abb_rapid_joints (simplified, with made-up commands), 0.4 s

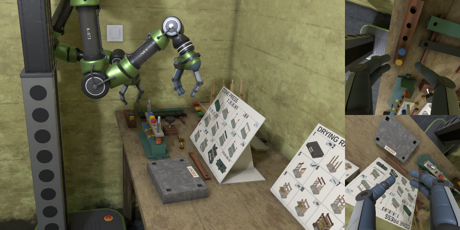R joints 9 -3 136 -23 -98 -154, 422 -315 333, 0 0 -100, -71 71 0, 29, tips 0 -24 146, 12 23 146, -12 23 146. L joints -12 -37 125 -18 -51 -151, 289 202 129, 0 0 -100, 98 18 0, 51, tips 0 35 145, 12 -33 147, -12 -33 147. Torso joints 785. Base. Camera 55 -1466 700, 25 90 -36, 97 -25 5
T_ROB_R: MoveAbsJ [8.6,-2.8,135.9,-22.6,-98.3,-153.8], v10, fine, tool0;
T_ROB_R: g_MoveTo 29.5;
T_ROB_R: Set_thumb [0.0,-23.9,145.6];
T_ROB_R: Set_index [11.5,22.8,146.5];
T_ROB_R: Set_middle [-11.5,22.5,146.5];
T_ROB_L: MoveAbsJ [-12.2,-37.2,124.7,-18.2,-51.4,-150.7], v10, fine, tool0;
T_ROB_L: g_MoveTo 50.9;
T_ROB_L: Set_thumb [0.0,34.6,145.1];
T_ROB_L: Set_index [11.5,-33.4,146.6];
T_ROB_L: Set_middle [-11.5,-33.4,146.8];
Set_torso [784.7];
Set_base [0.0,0.0,0.0];

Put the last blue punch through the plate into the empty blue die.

T_ROB_R: g_MoveTo 29.7;
T_ROB_R: Set_thumb [0.0,-23.4,145.4];
T_ROB_R: Set_index [11.5,22.3,146.1];
T_ROB_R: Set_middle [-11.5,21.9,145.9];
T_ROB_L: MoveAbsJ [-10.9,-37.0,119.6,-18.9,-46.0,-150.2], v80, fine, tool0;
T_ROB_L: g_MoveTo 51.0;
T_ROB_L: Set_thumb [0.0,34.3,145.1];
T_ROB_L: Set_index [11.5,-34.0,146.5];
T_ROB_L: Set_middle [-11.5,-33.9,146.4];
Set_base [0.1,0.1,0.0];
